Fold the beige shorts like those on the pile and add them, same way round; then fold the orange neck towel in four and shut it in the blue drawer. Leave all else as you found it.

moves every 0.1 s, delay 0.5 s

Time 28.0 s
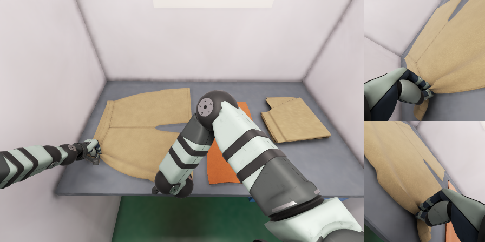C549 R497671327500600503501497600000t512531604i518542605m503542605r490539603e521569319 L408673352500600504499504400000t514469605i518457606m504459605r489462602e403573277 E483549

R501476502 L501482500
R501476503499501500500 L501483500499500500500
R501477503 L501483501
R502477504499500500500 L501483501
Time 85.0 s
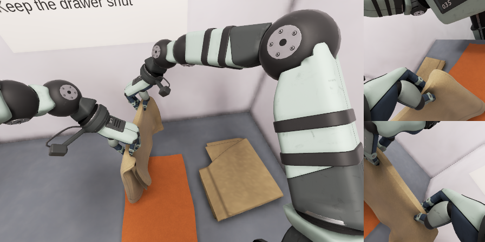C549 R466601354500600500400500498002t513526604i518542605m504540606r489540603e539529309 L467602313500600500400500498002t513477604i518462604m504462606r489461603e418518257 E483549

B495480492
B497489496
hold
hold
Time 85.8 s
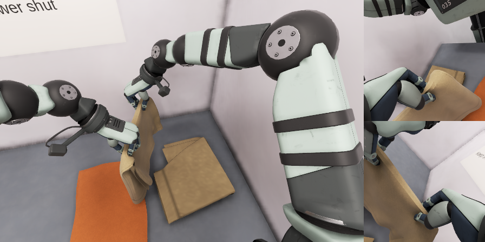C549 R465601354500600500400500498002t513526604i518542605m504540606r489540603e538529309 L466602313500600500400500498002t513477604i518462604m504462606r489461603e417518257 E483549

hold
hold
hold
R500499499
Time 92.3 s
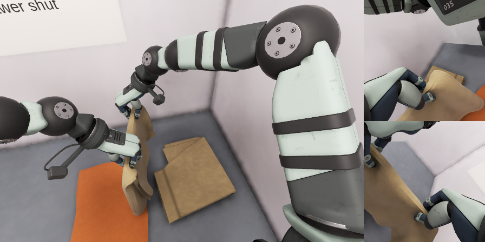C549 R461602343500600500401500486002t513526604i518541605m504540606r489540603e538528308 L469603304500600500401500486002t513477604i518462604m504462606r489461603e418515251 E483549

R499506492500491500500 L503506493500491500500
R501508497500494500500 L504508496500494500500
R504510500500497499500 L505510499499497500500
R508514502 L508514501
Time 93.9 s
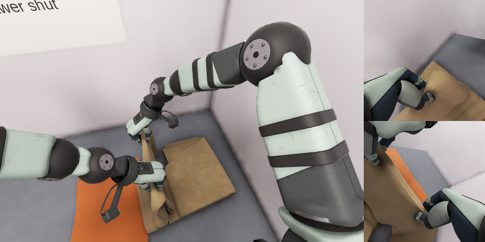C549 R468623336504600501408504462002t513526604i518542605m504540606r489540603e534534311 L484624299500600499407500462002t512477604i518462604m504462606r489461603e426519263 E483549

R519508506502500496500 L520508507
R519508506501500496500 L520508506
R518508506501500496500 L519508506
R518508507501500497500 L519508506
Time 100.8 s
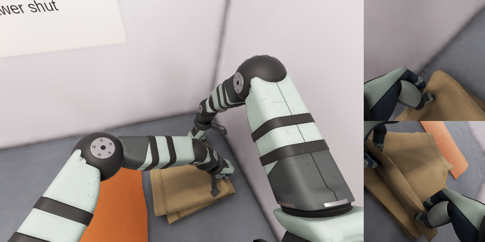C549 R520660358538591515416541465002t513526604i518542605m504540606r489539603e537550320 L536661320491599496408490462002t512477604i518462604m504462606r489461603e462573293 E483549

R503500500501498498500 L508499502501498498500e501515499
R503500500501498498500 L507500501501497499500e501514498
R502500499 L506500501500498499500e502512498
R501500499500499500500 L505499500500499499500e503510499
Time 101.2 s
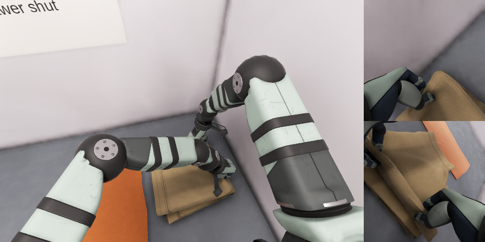C549 R521660359538591517417542464002t513526604i518542605m504540606r489539603e537550320 L538661321492600497409491460002t512477604i518462604m504462606r489461603e463575293 E483549

R501500499500499500500 L503499500500499499500
hold
hold
hold
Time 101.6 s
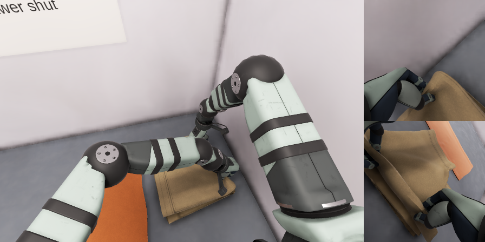C549 R522660359539590519419544461002t513526604i518541605m504540606r489539603e536550320 L542661323494600498410494457002t512477604i518462604m504462606r489461603e463581292 E483549

hold
R500499499t505538479i497477487m501489492r500501500 Lt506463481i497519488m501509493r500498500
Rt502520492i499495497m500503498r500507500 Lt503480493i499500499m500494499r500493500
Rt500496499i500516500m500518499r498521500 Lt501502500i500481502m500478502r500478500
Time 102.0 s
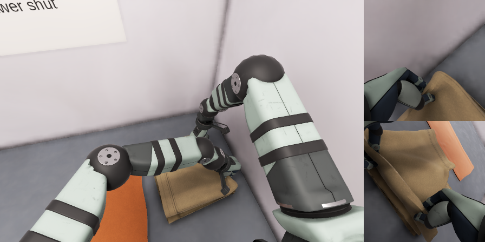C549 R523660359539590519420544460002t513526604i518541605m504540606r489539603e536550320 L543660323495600497411494456002t512477604i518462604m504462606r489461603e464583292 E483549

Rt500487500i500522500m500526501r500524500 Lt501511500i500475501m500473501r500479500
Rt500483501i499522499m500522499r500519500 Lt501515501i500479499m500478498r501483499
Rt500484500m500512499r502510499 Li500484499m500489498r501490499
Rt500494500i500506500m500505499r501504499 Lt500504501i500494500m500498499
Rt499500500
Rt500502500 Li500501500
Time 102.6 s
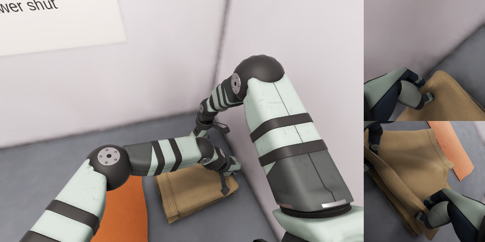C549 R523660359539590519420544460010t513527603i518549606m503550605r488551603e536550320 L543661323495600497411494455012t512475603i517452606m503449607r489448603e464583292 E483549

Lt500499500
Rt500501500i500502500
R499499498
R500498499m500501501
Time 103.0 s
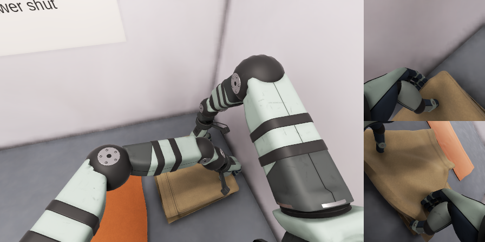C549 R523660359539590519420544460043t513511604i517565605m503566605r490566602e536550320 L543661323495600497411495455042t513488604i518433605m503434605r490434602e464583292 E483549

L500498499
R501498500 Le500504499
R502497500 L501497499
R502497500m500499500
R502497499m500499500 L501498499e501505499
R502497499i500499500 L501498499e501507499
R502497500 L500498499e500506499
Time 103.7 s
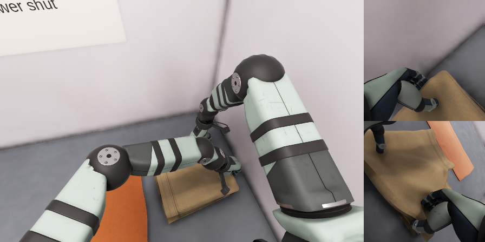C549 R523659359539590519420544460041t513513604i518566605m503567605r489566602e536550320 L543660323495600497411495455040t513487605i518434605m503434605r490434602e464583292 E483549

R501497500 L500498500e501505499
R501497500 L500498500e501505499
R501495499 L501496499e501502499
R501491499 L501491498e501498500
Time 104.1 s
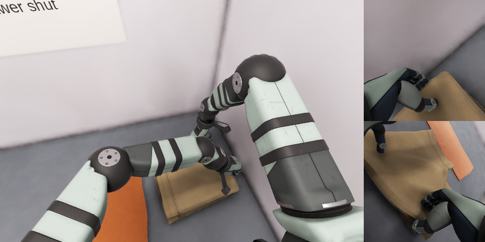C549 R524659360539590519420544460041t513513604i518567605m503566606r489566602e536550320 L544660323495600497411495455040t513487605i518434605m503434605r490434602e464584292 E483549

R501488499 L500488498
R500487498 L500487499
R500487498 L500487499
R500487499 L500487498
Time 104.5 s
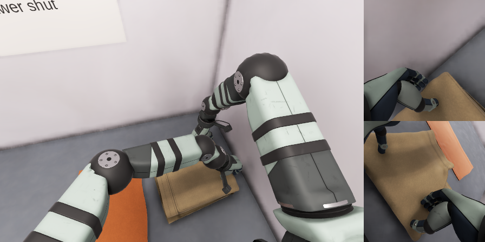C549 R525658360539590519420544460041t513513604i518566605m503566606r489566602e537549320 L544660324495600497411494455040t513487605i518434605m503434605r490434602e464587291 E483549

R498485499 L498485498
R495480498 L495480498
R492476497 L492476497
R491475496 L491476496
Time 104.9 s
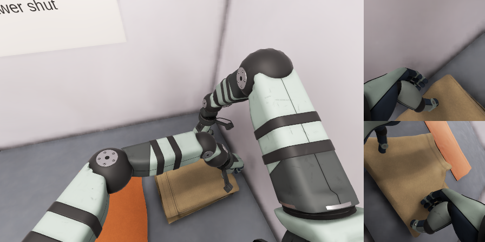C549 R525654360539590519420544460041t513513604i518566605m503566606r489566602e537546319 L545656324495600497411495455040t513487605i518434605m503434605r490434602e464585292 E483549

R491475496e503487493 L491476496
R492476497 L492476496
R494481498 L494481497
R497490498 L497490498
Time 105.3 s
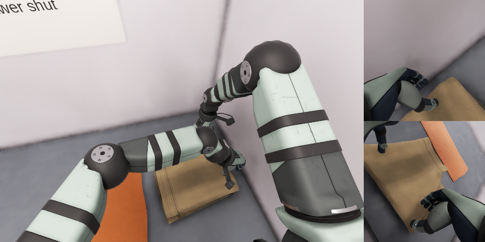C549 R525648360539590519420544460041t513513604i518566605m503566606r489566602e537542317 L544649324495600497411495455040t513487605i518434605m503434605r490434602e462581292 E483549

hold
hold
B500501501
B499507508
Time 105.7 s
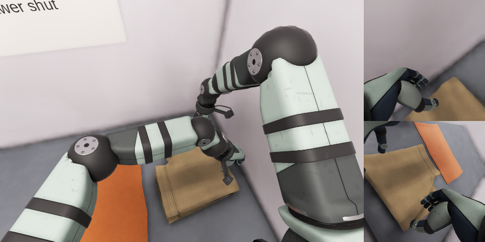C549 R522638359539590520420544460041t513513604i518566605m503566606r489566602e538535313 L541639323495600497411495455040t513487605i518434605m503434605r490434602e458575293 E483549

B497517521
B494530537
B492541551
B490550562
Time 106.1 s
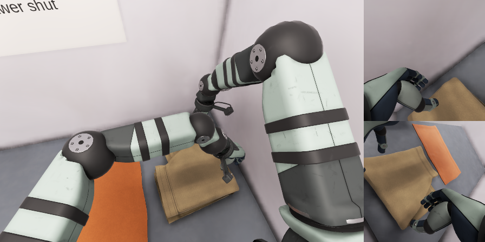C549 R521635359539590519420544460041t513513604i518566605m503566606r489566602e538534312 L540637323495600497411495455040t513487605i518434605m503434605r490434602e457573293 E483549

B488557570
B486560574
B486559574
B487556570
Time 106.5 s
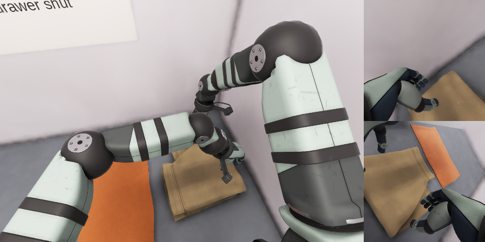C549 R519636358539590519419543460041t513513604i518566605m503566606r489566602e535533311 L539637322495600497411494455040t513487605i518434605m503434605r490434602e454573292 E483549

B489551563
B491543554
B494533541
B496521526
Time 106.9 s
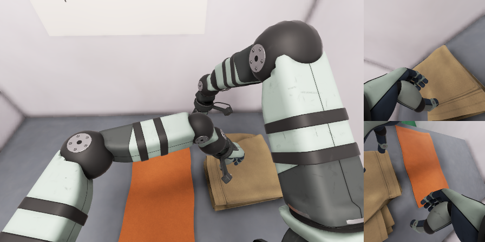C549 R521635358539590519420544460041t513513604i518566605m503566606r489566602e538533311 L540637322496600497411495455040t513487605i518434605m503434605r490434602e457573293 E483549

hold
hold
hold
hold
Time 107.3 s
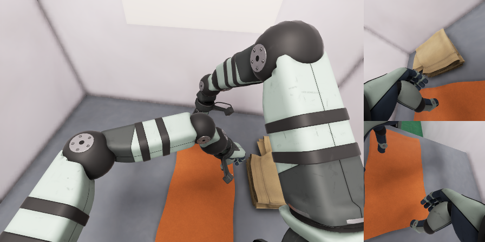C549 R522635359540590520420544460041t513513604i518566605m503566606r489566602e540533312 L541637323496600497411495455040t513487605i518434605m503434605r490434602e459573294 E483549

hold
hold
hold
hold
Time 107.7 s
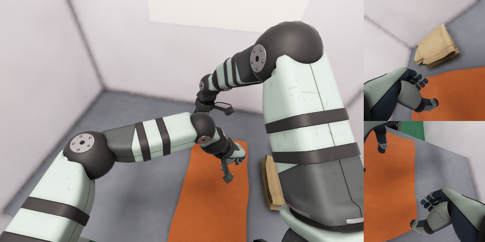C549 R522635359540590520420544460041t513513604i518566605m503566606r489566602e540534313 L541637323496600497411495455040t513487605i518434605m503434605r490434602e459573294 E483549

hold
hold
hold
E493509
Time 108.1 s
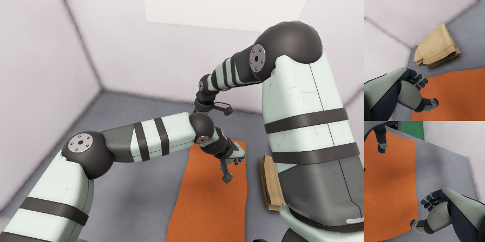C549 R521635359539590519420544460041t513513604i518566605m503566606r489566602e538534312 L540637323495600497411495455040t513487605i518434605m503434605r490434602e457573293 E483549

E479528
E466545
E464547
E475533
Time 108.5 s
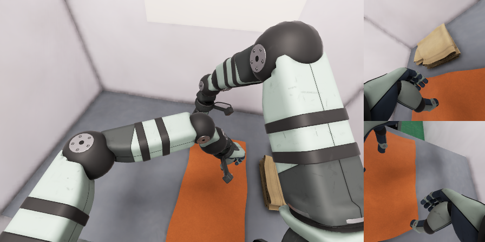C549 R521635359539590519420544460041t513513604i518566605m503566606r489566602e538534312 L540637323495600497411494455040t513487605i518434605m503434605r490434602e457573293 E483549

hold
hold
hold
hold
